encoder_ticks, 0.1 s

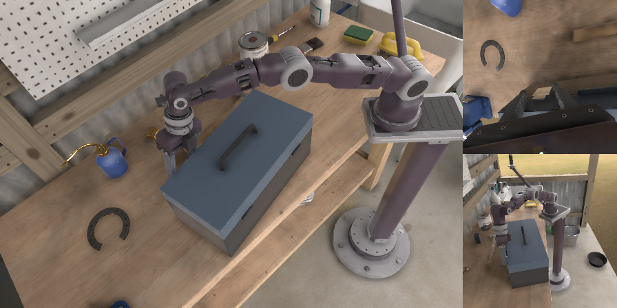R joints -18 61 2 33 6 73 53, 692 184 140, 18 19 -96, -54 -80 -26, 62. Camera 428 665 871, 15 -57 -81, -99 -6 -14
1838,2740,2068,2423,2115,2877,2646,62

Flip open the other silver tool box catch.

1838,2741,2069,2421,2114,2877,2646,33
